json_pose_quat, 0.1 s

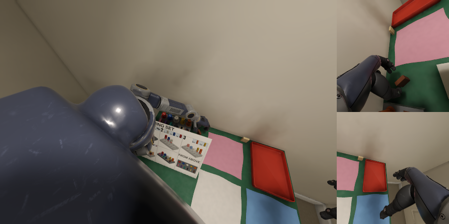R 461 -239 376, 0 0 -100, 100 0 0, 96, tips 15 -12 123, 21 106 124, 4 106 125, -13 107 122, -28 104 102. L 512 231 76, 2 2 -100, -82 58 0, 51, tips 15 -14 124, 24 -80 126, 6 -79 125, -10 -40 66, -22 -39 59. Base. Head 52 52. Camera 80 59 801, 38 48 -79, 79 -62 0
{"right": {"position": [0.461, -0.239, 0.376], "rotation": [0.001, -0.707, -0.707, 0.000], "gripper": 0.096, "thumb": [0.015, -0.012, 0.123], "index": [0.021, 0.106, 0.124], "middle": [0.004, 0.106, 0.125], "ring": [-0.013, 0.107, 0.122], "little": [-0.028, 0.104, 0.102]}, "left": {"position": [0.512, 0.231, 0.076], "rotation": [0.011, -0.459, 0.888, 0.005], "gripper": 0.051, "thumb": [0.015, -0.014, 0.124], "index": [0.024, -0.080, 0.126], "middle": [0.006, -0.079, 0.125], "ring": [-0.010, -0.040, 0.066], "little": [-0.022, -0.039, 0.059]}, "base": [0.000, 0.000, 0.000], "head": [0.906, 0.909]}

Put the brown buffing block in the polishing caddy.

{"left": {"position": [0.511, 0.230, 0.074], "rotation": [0.001, -0.507, 0.862, 0.001], "gripper": 0.049, "thumb": [0.015, -0.016, 0.124], "index": [0.024, -0.078, 0.126], "middle": [0.006, -0.077, 0.125], "little": [-0.021, -0.039, 0.059]}}
